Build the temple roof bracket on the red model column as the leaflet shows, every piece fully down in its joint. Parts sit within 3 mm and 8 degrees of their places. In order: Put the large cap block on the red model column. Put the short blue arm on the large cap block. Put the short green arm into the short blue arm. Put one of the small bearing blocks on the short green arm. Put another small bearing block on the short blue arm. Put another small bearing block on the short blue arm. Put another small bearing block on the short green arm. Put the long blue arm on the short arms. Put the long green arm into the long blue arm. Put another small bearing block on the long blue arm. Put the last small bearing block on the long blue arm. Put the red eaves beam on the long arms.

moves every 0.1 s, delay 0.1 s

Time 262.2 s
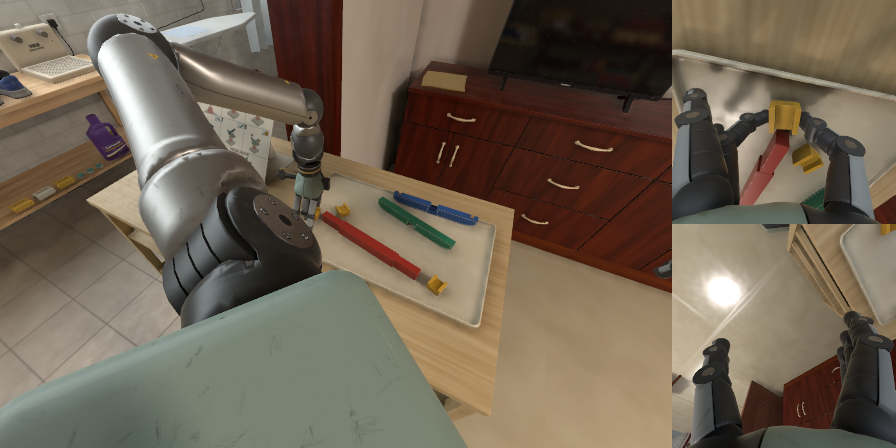C548 R622576283500600499457501590126t500425645i523574647m500574647r477574647e585498215 L483641388500600500535500594028t500524644i523412641m500478646r477420644e429530352 E565548

L499474498i500504502r500502501
L494469499500498500500i500506503
L488469499500495500500
L478471499499490500500i500505503r500501500e486488484
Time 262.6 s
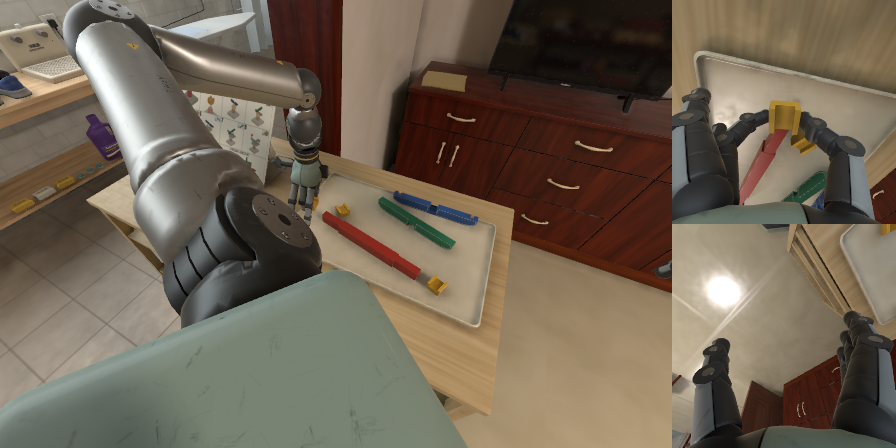C548 R622576283500600499457501590126t500425645i523574647m500574647r477574647e585498215 L480629388500600501532499595028t500524644i523417643m500478646r477422645e425525348 E565548

L467472499499485500500i500505502e483487479
L459472500500482500500
L456470500500481500500
L454469500500480500500
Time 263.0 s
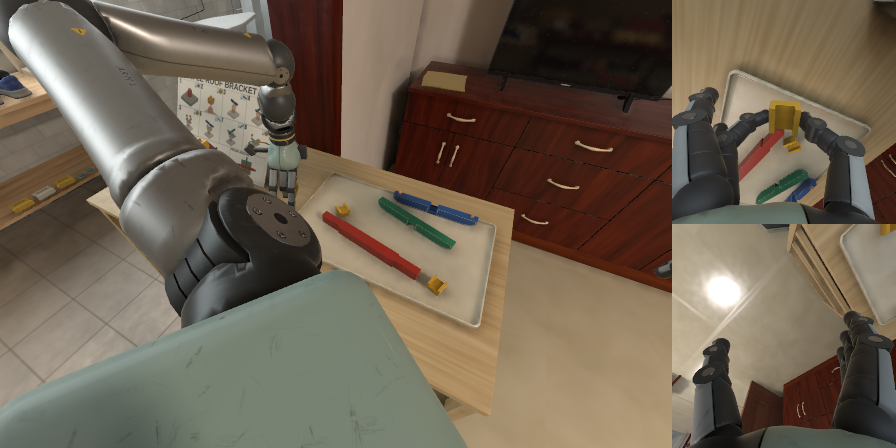C548 R622576283500600499457501590126t500425645i523574647m500574647r477574647e585498215 L464616389500600500507500600028t500524644i523422645m500478646r477423645e417518336 E565548

L454470500500479500500
L454470500500479500500e495478475
L454469500499480500500e498477476
L454469500499480500500e499483480
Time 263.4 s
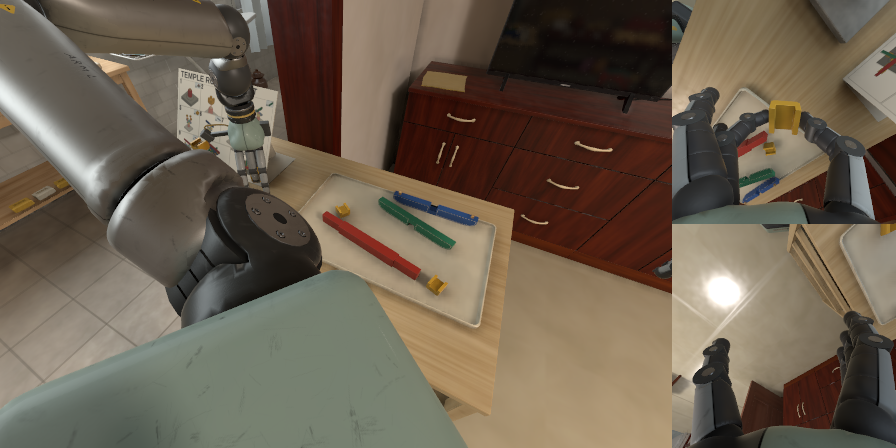C548 R623576283500600500457501590126t500425645i523574647m500574647r477574647e585498215 L444604390500600500475501597028t500524644i523422645m500478646r477423645e414509324 E565548

L454470499500480500500
L456474499500480500500
L456478500500480500500e504487491
L454486500500480500500e507488496
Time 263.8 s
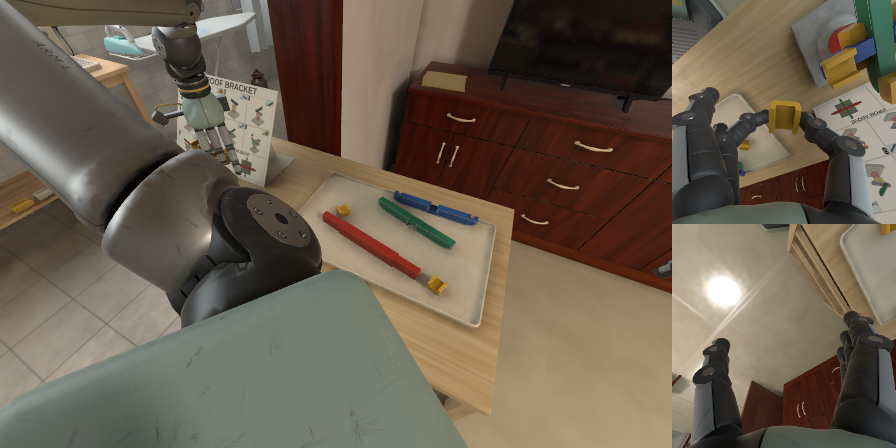C548 R623576283500600500457501590126t500425645i523574647m500574647r477574647e585498216 L424592390501600499447501585028t500524644i523422645m500478646r477423645e414504317 E565548

L450493500500478501500e503496499
L449498500500478501500
L449500500500478500500
L455503500500480500500
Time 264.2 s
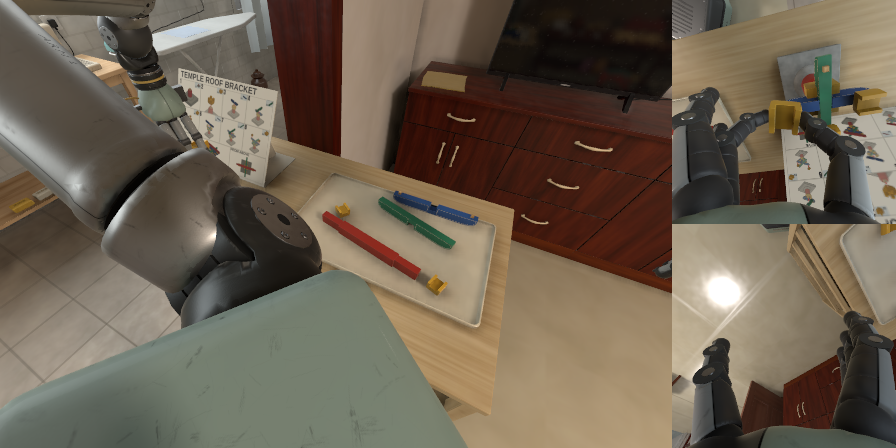C548 R623576283500600500457501590126t500425645i523574647m500574647r477574647e585498216 L405591391501600499425501566028t500524644i523422645m500478646r477423645e414503317 E565548

L463507499500483500500e499507509
L474511499500488501500e501505508
L484514499500493501500e499507506
L492512499501496501500e497507503
